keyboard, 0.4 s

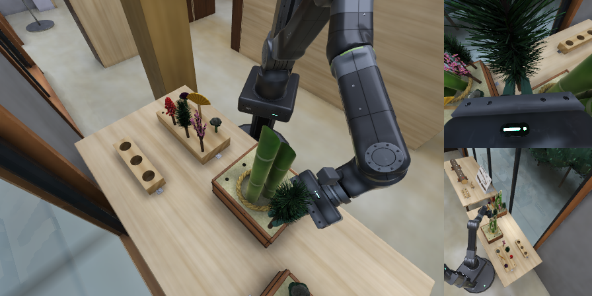R 124 461 130, -76 60 -25, -31 0 95, 11. Camera 736, 0 82 58, 100 0 0

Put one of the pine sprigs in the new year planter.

> d24 f54 w24 e1 x11
